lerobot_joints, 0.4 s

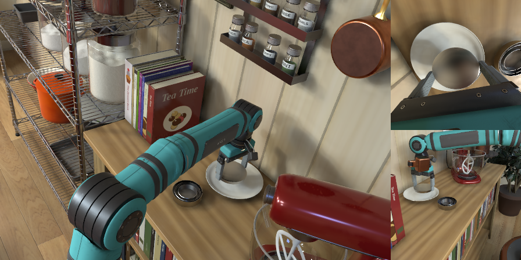R joints 29 14 86 0 80 -74, 709 -351 932, 0 1 -100, -71 71 1, 104. Camera -239 -259 1784, 80 4 -60, 14 -98 12
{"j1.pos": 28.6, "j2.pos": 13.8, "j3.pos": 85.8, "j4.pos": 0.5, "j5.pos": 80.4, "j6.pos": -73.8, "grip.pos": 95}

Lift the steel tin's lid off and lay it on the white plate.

{"j1.pos": 29.2, "j2.pos": 15.6, "j3.pos": 85.9, "j4.pos": 0.3, "j5.pos": 78.2, "j6.pos": -74.4, "grip.pos": 89}
